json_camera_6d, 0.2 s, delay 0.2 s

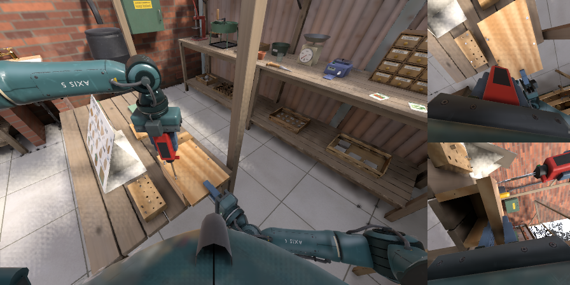R -24 159 562, -63 -54 56, 0 -72 -69, 18. L -140 11 458, 1 72 69, 100 -1 0, 42. Base. Head 0 44. Camera 633, 0 -72 -69
{"right": {"position": [-0.024, 0.159, 0.562], "rotation": [-0.776, 0.438, -0.454, -0.002, -0.721, -0.693], "gripper": 0.018}, "left": {"position": [-0.140, 0.011, 0.458], "rotation": [-0.007, -0.694, 0.720, 1.000, -0.012, -0.002], "gripper": 0.042}, "base": [0.000, 0.000, 0.000], "head": [0.000, 0.768]}

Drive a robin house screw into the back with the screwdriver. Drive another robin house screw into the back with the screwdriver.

{"right": {"position": [-0.024, 0.159, 0.562], "rotation": [-0.776, 0.439, -0.454, -0.008, -0.725, -0.688], "gripper": 0.000}, "left": {"position": [-0.141, 0.023, 0.468], "rotation": [0.000, -0.687, 0.727, 1.000, -0.006, -0.006], "gripper": 0.032}, "base": [0.000, 0.000, 0.000], "head": [0.000, 0.768]}
